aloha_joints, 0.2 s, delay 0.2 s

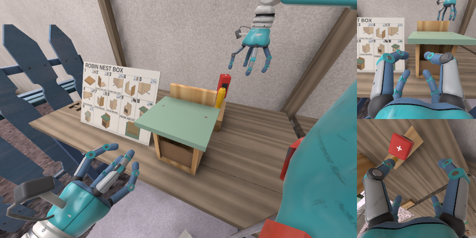R joints -4 80 8 98 -99 95 -23, 331 -594 1118, 1 0 -100, -88 -48 -1, 108, tips 0 -61 123, 61 0 123, 0 61 123, -60 0 123. L joints 20 25 -70 98 -114 -11 -83, 337 -71 1019, 43 -90 0, -63 -30 71, 46, tips 0 30 123, 30 0 123, 0 -29 123, -29 0 123. Torso joints 643. Base. Head -42 38. Camera 140 -58 1250, 59 -53 -62, -67 -74 0
[0.351, 0.441, -1.226, 1.717, -1.986, -0.201, -1.453, 0.36, 0.000, 0.030, 0.123, 0.030, 0.000, 0.123, 0.000, -0.029, 0.123, -0.029, 0.000, 0.123, -0.063, 1.393, 0.137, 1.702, -1.735, 1.656, -0.408, 0.86, 0.000, -0.061, 0.123, 0.061, 0.000, 0.123, 0.000, 0.061, 0.123, -0.060, 0.000, 0.123, 0.643, 0.000, 0.000, 0.000, -0.731, 0.664]

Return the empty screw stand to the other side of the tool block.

[0.351, 0.442, -1.227, 1.716, -1.986, -0.201, -1.453, 0.36, 0.000, 0.030, 0.123, 0.030, 0.000, 0.123, 0.000, -0.030, 0.123, -0.030, 0.000, 0.123, -0.562, 1.289, 0.529, 1.903, -1.728, 1.612, -0.661, 0.86, 0.000, -0.061, 0.123, 0.061, 0.000, 0.123, 0.000, 0.061, 0.123, -0.061, 0.000, 0.123, 0.644, 0.000, 0.000, 0.000, -0.730, 0.664]
